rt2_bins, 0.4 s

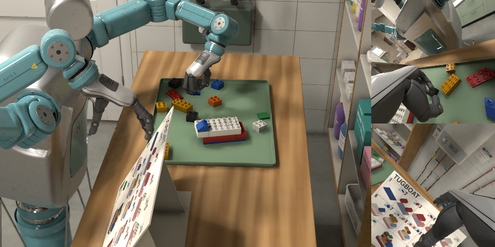R 370 -392 321, 0 0 -100, 100 0 0, 96, tips 15 -12 123, 21 106 124, 4 106 125. L 481 214 67, -1 1 -100, 65 76 0, 9, tips 18 -30 107, 18 -64 108, 7 -44 74. Base. Camera 620 -1457 1036, -9 84 -54, 100 10 -1

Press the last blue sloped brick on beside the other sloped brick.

0 128 128 128 128 128 128 0 128 128 128 128 128 128 128 128 128 115 191 117 126 127 118 232 128 128 128 128 128 128 128 128 128 128 128 128
